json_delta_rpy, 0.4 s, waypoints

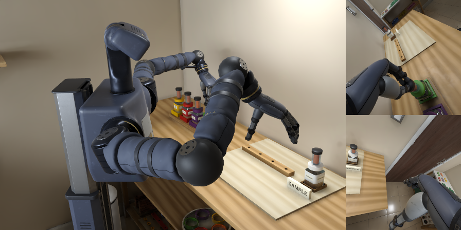R 485 -150 389, 0 0 -100, 100 0 0, 96, tips 15 -12 123, 21 106 124, 4 106 125, -13 107 122, -28 104 102. L 310 663 193, 0 0 -100, -59 81 0, 5, tips 15 -37 125, 24 -57 126, 6 -56 125, -10 -40 66, -21 -39 60. Base. Camera 323 -1098 857, -10 92 -39, 99 9 -5

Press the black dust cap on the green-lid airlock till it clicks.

{"right": {"position": {"x": 0.9, "y": 1.2, "z": 0.1}, "rotation": {"roll": -0.1, "pitch": 0.0, "yaw": 0.0}}, "left": {"position": {"x": -0.4, "y": 0.8, "z": 16.7}, "rotation": {"roll": -0.1, "pitch": 0.0, "yaw": -0.1}, "grip": 0.42, "thumb": {"thumb_x": -0.2, "thumb_y": 23.2, "thumb_z": -0.6}, "index": {"index_x": -0.2, "index_y": -20.0, "index_z": 0.0}, "middle": {"middle_x": -0.4, "middle_y": -18.7, "middle_z": -0.1}, "ring": {"ring_x": -0.1, "ring_y": 0.0, "ring_z": -0.1}, "little": {"little_x": 0.7, "little_y": -0.1, "little_z": -0.5}}, "base": {"forward": -0.1, "left": 0.0, "turn_left": 0.0}}
